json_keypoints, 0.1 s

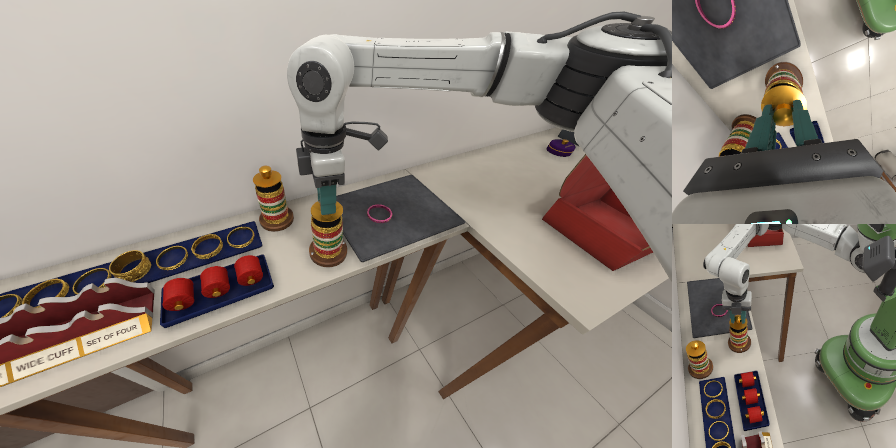R 802 -82 1058, 0 0 -100, -88 48 0, 27. Base. Camera 504 143 1379, 53 -45 -72, -64 -77 0
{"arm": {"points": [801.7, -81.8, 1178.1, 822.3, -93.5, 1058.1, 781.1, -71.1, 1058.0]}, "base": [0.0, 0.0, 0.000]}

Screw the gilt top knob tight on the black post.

{"arm": {"points": [801.3, -81.1, 1177.7, 827.0, -96.6, 1058.0, 776.8, -67.9, 1057.5]}, "base": [-0.1, -0.1, 0.000]}
